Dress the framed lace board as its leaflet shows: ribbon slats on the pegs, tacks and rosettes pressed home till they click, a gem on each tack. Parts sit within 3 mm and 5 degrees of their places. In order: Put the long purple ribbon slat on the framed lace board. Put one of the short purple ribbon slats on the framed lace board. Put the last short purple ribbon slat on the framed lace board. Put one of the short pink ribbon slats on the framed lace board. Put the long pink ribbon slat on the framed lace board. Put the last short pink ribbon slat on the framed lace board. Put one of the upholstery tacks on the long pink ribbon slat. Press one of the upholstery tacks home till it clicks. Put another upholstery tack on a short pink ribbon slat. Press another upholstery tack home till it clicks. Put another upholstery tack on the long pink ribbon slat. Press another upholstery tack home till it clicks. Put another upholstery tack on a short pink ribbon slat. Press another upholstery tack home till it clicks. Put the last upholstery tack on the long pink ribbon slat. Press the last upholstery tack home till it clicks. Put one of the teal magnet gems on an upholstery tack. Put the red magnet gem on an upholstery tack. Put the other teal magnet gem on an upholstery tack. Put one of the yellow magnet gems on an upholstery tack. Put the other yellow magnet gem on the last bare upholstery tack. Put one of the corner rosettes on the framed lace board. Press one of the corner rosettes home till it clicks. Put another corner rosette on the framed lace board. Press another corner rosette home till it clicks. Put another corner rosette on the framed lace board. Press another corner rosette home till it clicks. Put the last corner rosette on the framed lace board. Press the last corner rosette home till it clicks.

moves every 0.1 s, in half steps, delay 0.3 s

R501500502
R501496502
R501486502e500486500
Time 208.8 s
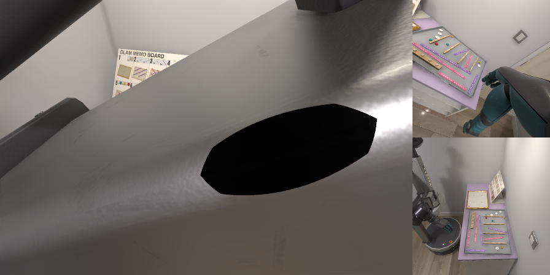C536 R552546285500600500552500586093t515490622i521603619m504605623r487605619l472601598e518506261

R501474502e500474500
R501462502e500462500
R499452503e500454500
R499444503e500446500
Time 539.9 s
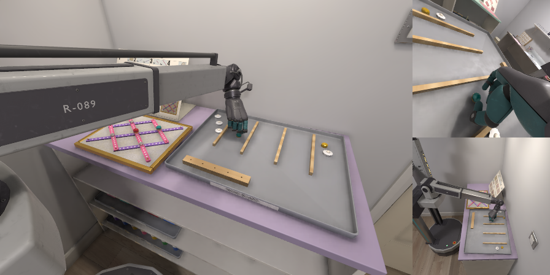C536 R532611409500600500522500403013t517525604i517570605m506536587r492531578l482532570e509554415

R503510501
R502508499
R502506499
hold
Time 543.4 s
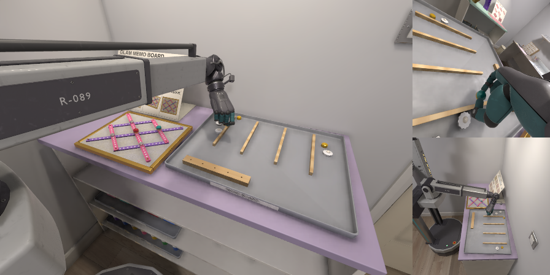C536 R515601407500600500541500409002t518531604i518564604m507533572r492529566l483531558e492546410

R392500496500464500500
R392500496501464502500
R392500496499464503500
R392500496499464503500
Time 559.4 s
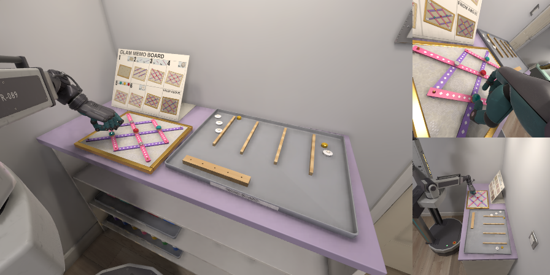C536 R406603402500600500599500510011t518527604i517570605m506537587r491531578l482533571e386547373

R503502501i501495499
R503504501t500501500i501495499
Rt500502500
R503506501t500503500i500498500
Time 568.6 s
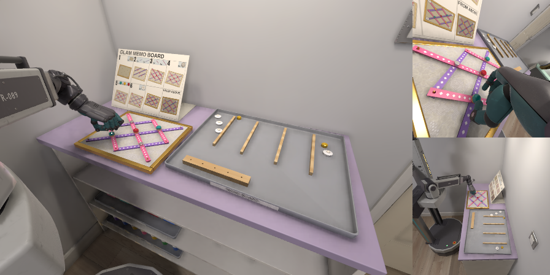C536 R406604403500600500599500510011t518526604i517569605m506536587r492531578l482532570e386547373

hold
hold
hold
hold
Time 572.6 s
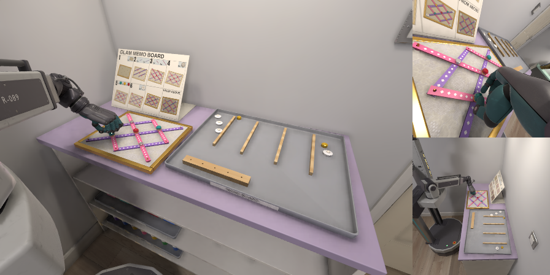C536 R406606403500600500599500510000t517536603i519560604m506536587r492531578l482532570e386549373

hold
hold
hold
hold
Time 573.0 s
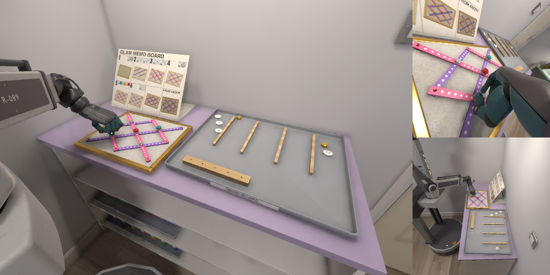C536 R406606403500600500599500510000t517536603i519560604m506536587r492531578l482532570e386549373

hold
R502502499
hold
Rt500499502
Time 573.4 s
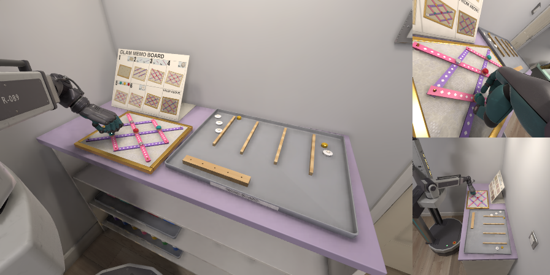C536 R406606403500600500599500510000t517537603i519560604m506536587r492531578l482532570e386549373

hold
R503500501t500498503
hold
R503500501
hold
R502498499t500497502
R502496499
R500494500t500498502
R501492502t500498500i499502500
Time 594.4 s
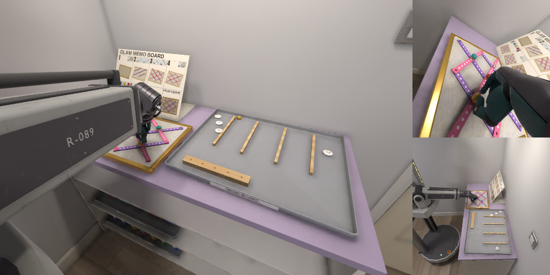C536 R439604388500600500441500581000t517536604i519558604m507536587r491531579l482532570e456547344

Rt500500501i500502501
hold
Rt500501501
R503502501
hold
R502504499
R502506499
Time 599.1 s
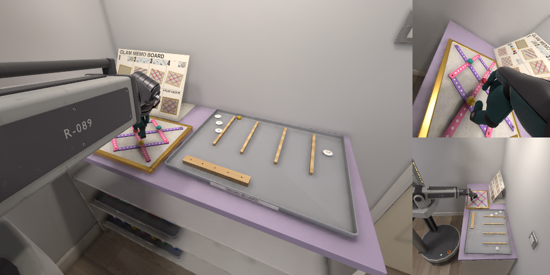C536 R439596389500600500441500581011t517526604i517569605m506536587r491531578l482533570e455542344

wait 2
Rt504502501i500504502m500500501
Rt525514503i498520507m499510516r499503505l500500502
Rt543533496i500541506m498547536r496523531l498505514
Rt544549483i506557492m499586527r492570538l488536532
Rt524557471i509549482m501594500r492596515l478573520
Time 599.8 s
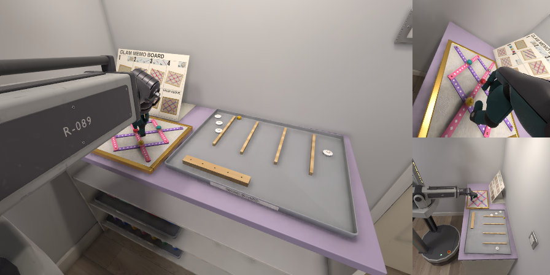C536 R439596389500600499441501581012t518526604i517570605m506536587r491531578l482533570e456540344

Rt497550471i509530482m499571476r495586486l478579496
Rt489530481l488553481
Rt493511492i501500500m499511490
Rt497494505i494479518m499484512r500497503l501504496
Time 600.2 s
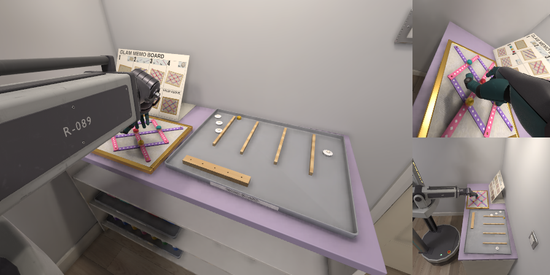C536 R439596389500600499441501581033t569572593i522627604m505614621r484592618l472565602e455540345

Rt494479513i491448528m499437524r502460522l502484512
Rt482465513i492424522m500407504r505414511l509447518
Rt469457502i498432507m502413478r508406483l517424498
Rt471465494i501459498r507433462l517434477
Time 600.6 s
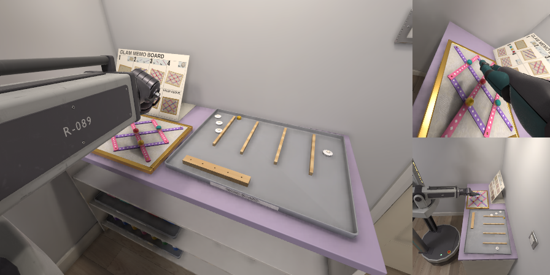C536 R439596389500600499441501581023t560600576i525633600m504644603r483638596l459618583e456540344

Rt481477493l516465470
Rt490488497m501494492l508490483
Rt495497497i500496499m500496492r500498494l502497493
R515500507502502499500t497498498l501499497
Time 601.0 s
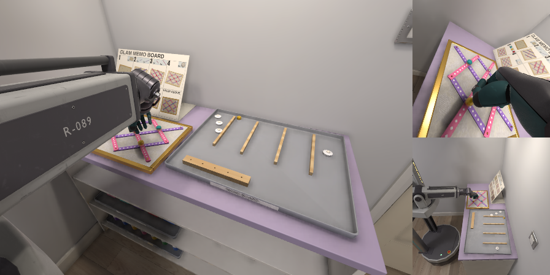C536 R439596389500600499441501581000t532557585i518554621m505544599r490539594l472543590e456540344

R540500522504508501500
R567502538504514501500t499500498
R584504551504516501500
R593504558506518500500
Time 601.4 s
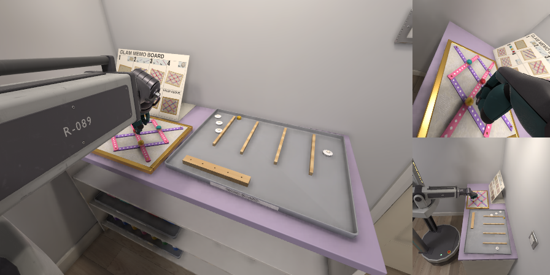C536 R440596389500600500441500581000t522545581i518550619m506537589r491532578l480533572e456540345

R596502559506520500500
R597502557506520500500
R597504557508520499500
R597504557508520499500
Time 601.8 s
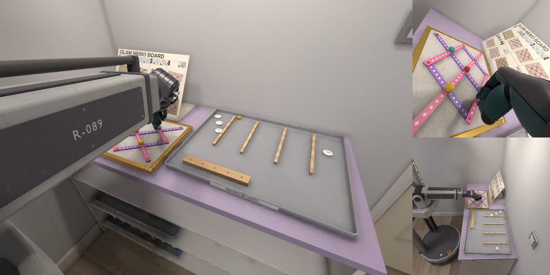C536 R455597399500600503451497587000t521545580i518550619m506537588r491532578l480532571e467542351

R599504558506522500500
R599502558506522500500
R599502556509520501500
R598504554509520501500
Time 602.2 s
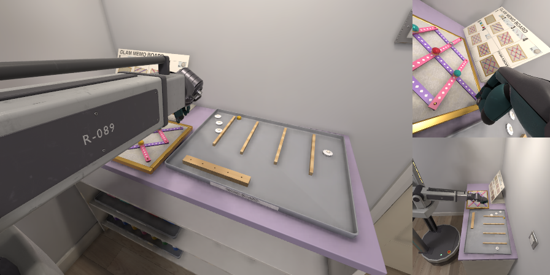C536 R475597411500600508463493593000t521545580i518550619m506537588r491532578l480532571e481544360

R598504554507522502500
R597504557507522502500
R599504556509520501500
R600504553509520501500
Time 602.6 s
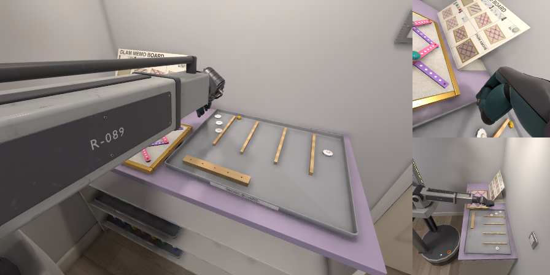C536 R495598423500599513477488597000t521545580i518550619m506537588r491532578l480532571e495546368

R597502552507522502500
R595502551507522502500
R588502549507520502500
R567510538507514502500
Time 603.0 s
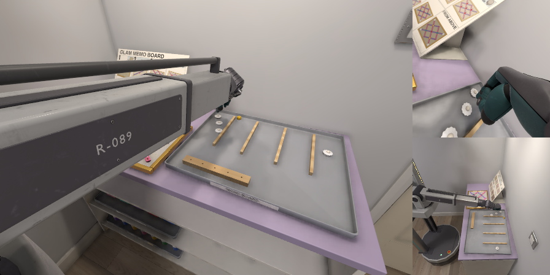C536 R515599435501598517492483598000t521545580i518550619m506537588r491532578l480532571e510549377

R542524523504510501500
R520526510
R508514504
hold
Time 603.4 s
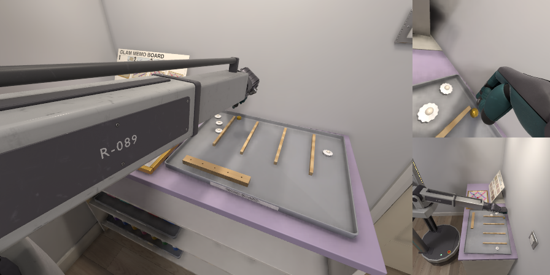C536 R533600445501598521505479598000t521545580i518550619m506537588r491532578l480532571e522552386

hold
hold
hold
hold
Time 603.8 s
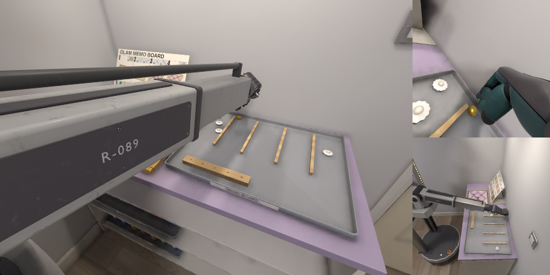C536 R535604446502598522507478597000t521545580i518550619m506537588r491532578l480532571e524555387

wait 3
R502510499
R502520499
R504526499
R504524499
R502520499
R502516499
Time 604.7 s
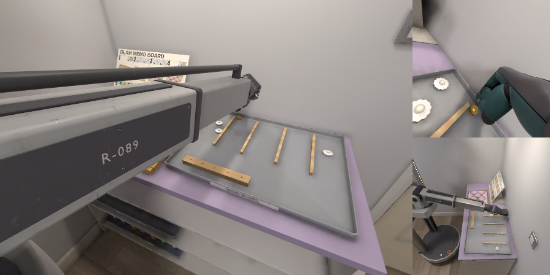C536 R535606446502598522507478597000t521545580i518550619m506537588r491532578l480532571e524557387

R500512500
R502508499
hold
R505500496
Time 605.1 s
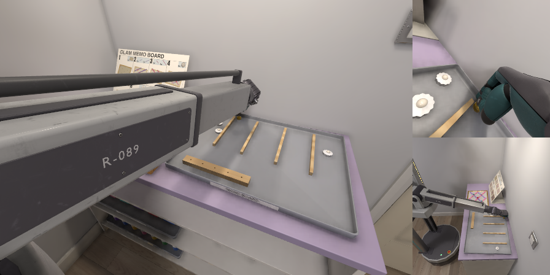C536 R535610446502598522507478597000t521545580i518550619m506537588r491532578l480532571e524561387

R506500494
R507500491
R510500488501500502500
R514500486
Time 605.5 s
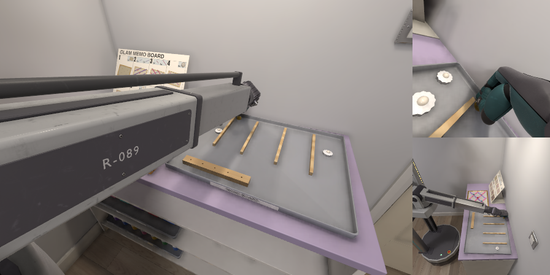C536 R536611446502598522507478597000t521545580i518550619m506537588r491532578l480532571e525561387

R515500484
R515500484
R515500484
R514498485
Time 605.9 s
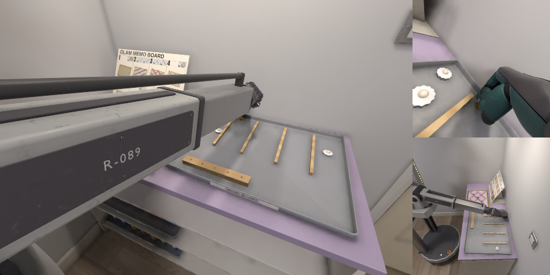C536 R538611444501597522507478597000t521545580i518550619m506537588r491532578l480532571e526562385

R507494491
R502492499
R499494503
hold
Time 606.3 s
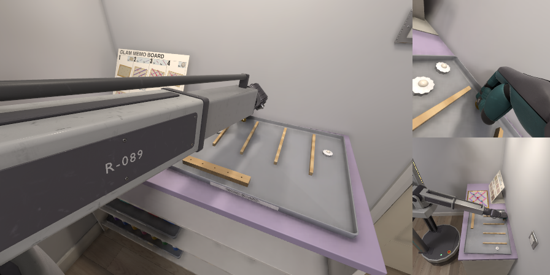C536 R540611440501597522507478597000t521545580i518550619m506537588r491532578l480532571e529561382

hold
hold
R502480499
R502460499
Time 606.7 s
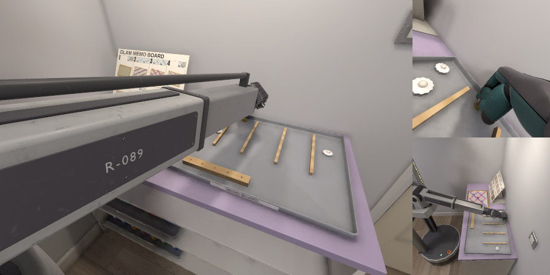C536 R540610440501597522507478597000t521545580i518550619m506537588r491532578l480532571e529560382

R497446492
R494446483
R491454474
R487468471
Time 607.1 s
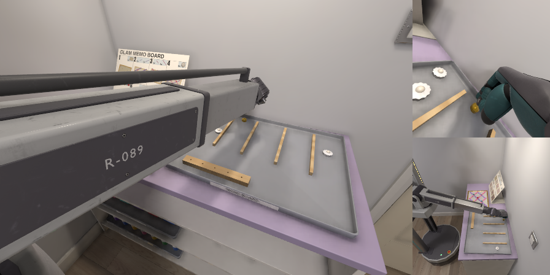C536 R540605440501597522507478597000t521545580i518550619m506537588r491532578l480532571e529557381

R491484480
R497494492
hold
hold
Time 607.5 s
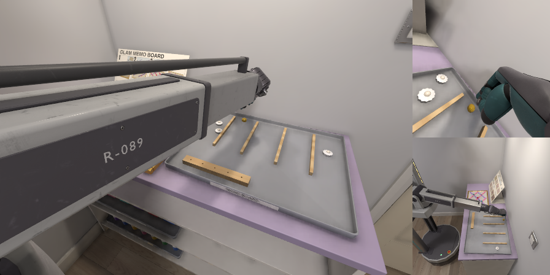C536 R538596435501597522508478597000t521545580i518550619m506537588r491532578l480532571e526549377

R502500499t500500502i500503501
Rt499498513i498516503
Rt496480535i497535504
Rt495458539i498545499l501500500
Rt495448527i500538496
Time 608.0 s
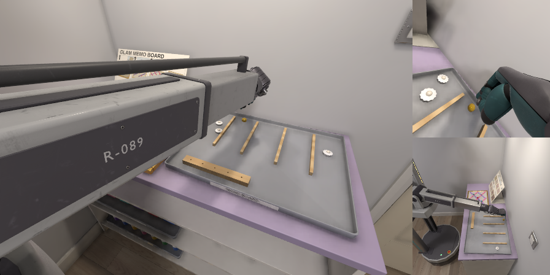C536 R538596435501597522508478597000t521545581i518551620m506537588r491532578l480532571e526548376

Rt498465510
Rt498480501l501500500
Rt499493500
hold
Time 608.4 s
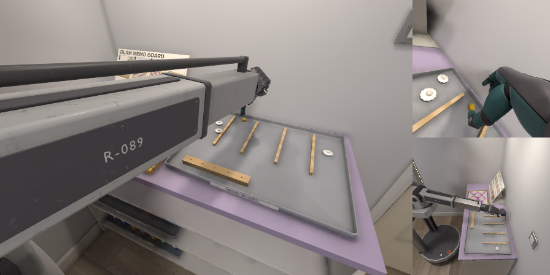C536 R538596435501597522508478597050t516502622i515598620m506536587r491532578l481532571e526548376

R502498499t500504500i499497501l501500500
R502494499t500509500i499494502
R500492500t500511500i499491503
R500496500t500510499i500490502
Rt500509496i500489496
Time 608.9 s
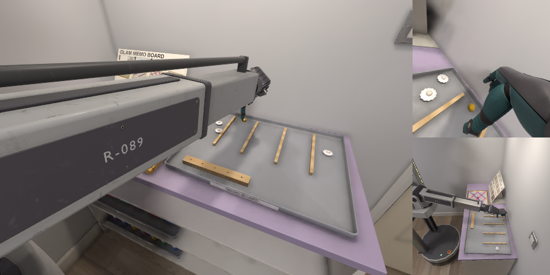C536 R538596435501597522507478597063t515491622i516603619m506536587r491532578l481532571e526548376

Rt500510489i500490491
Rt501510486i501490486
Rt501509488i501491487 B501498500
Rt501509492i502490492 B508492500
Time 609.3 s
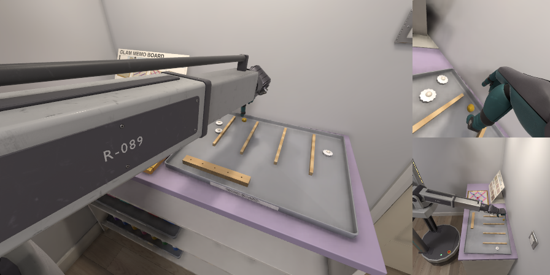C536 R538595434501597522507478597044t515504621i515590621m506536587r491532578l481532571e526547375

Rt501509495i502490497 B517483500
Rt500505498i500497499 B521479500
Rt500504499i500497500 B517482500
Ri500496499
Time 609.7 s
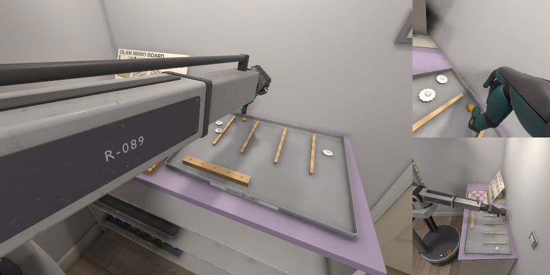C536 R539594435501597522507478597025t516517607i516578606m506536587r491532578l481532571e528547376

Rt500499500i500499500
Rt500502500i500498500
Rt501506498i501493498m500499499r500499498l501500499
Rt500499500i500499500m500500499r501500500
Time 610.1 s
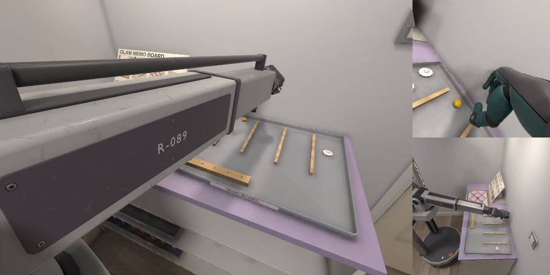C536 R550595437501598522508478597016t517523605i517572605m506536587r491532578l481532571e537547378

Rt501500500m500500501l501500500
Rm500501501r500500501
hold
hold
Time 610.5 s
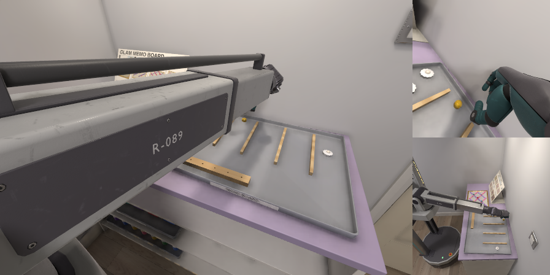C536 R549595437501597522508478597010t517526604i518567604m506536586r491531577l481532570e537547378

R498506501496490499500
R494514502490480497500
R492522503488472496500
R491524503485468495500
